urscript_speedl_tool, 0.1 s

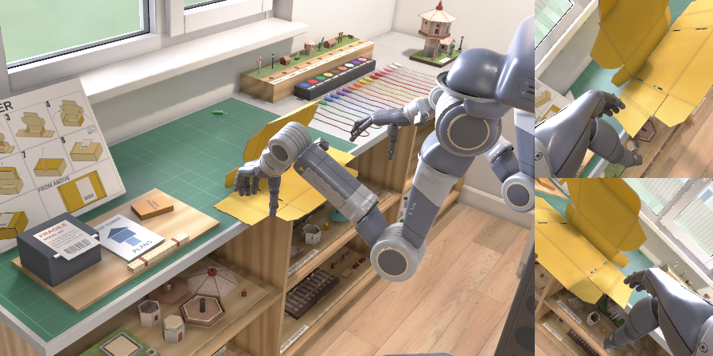R 334 740 1478, -23 97 10, -88 -25 40, 96, tips 15 -10 124, 21 104 125, 4 104 125, -13 104 122, -28 103 103. L 34 745 1178, -1 100 1, 50 1 -87, 84, tips 15 3 124, 21 -96 125, 4 -96 125, -12 -96 122, -28 -97 106. Base. Camera 1572, 3 50 86, 100 -6 0

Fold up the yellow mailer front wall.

speedl(in_tool([0.000, 0.000, 0.000, 0.00, 0.00, 0.00]), a=5) # right
rq_move(0) # right
set_thumb([0.000, 0.000, 0.000]) # right
set_index([0.000, 0.000, 0.000]) # right
set_middle([0.000, 0.000, 0.000]) # right
set_ring([0.000, 0.000, 0.000]) # right
set_little([0.000, 0.000, 0.000]) # right
speedl(in_tool([0.000, 0.000, 0.000, 0.00, 0.00, 0.00]), a=5) # left
rq_move(33) # left
set_thumb([0.000, 0.000, 0.000]) # left
set_index([0.000, 0.000, 0.000]) # left
set_middle([0.000, 0.000, 0.000]) # left
set_ring([0.000, 0.000, 0.000]) # left
set_little([0.000, 0.000, 0.000]) # left
set_base([-0.045, -0.003, 0.00])
